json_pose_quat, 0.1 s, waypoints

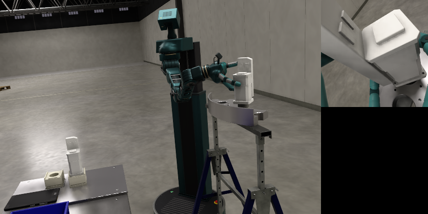R 470 598 473, -1 93 -36, 50 -31 -81, 97, tips 0 -52 153, 60 35 152, -43 25 152. Camera 1689 1002 665, -80 -56 -21, -55 83 -10
{"arm": {"position": [0.470, 0.598, 0.473], "rotation": [0.549, -0.795, -0.214, -0.142], "gripper": 0.097, "thumb": [0.000, -0.052, 0.153], "index": [0.060, 0.035, 0.152], "middle": [-0.043, 0.025, 0.152]}}

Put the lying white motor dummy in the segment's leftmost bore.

{"arm": {"position": [0.470, 0.597, 0.471], "rotation": [0.553, -0.792, -0.215, -0.146], "gripper": 0.083, "thumb": [0.000, -0.038, 0.151], "index": [0.019, 0.011, 0.147], "middle": [-0.017, 0.010, 0.145]}}
